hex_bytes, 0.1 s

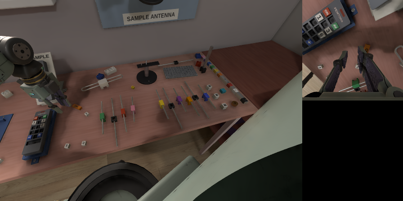R -371 423 313, 0 100 0, 22 1 98, 26. Base. Camera 495, 0 78 63, 100 0 0

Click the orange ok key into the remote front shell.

7EB8B481E7EB8048BAC8D800800800
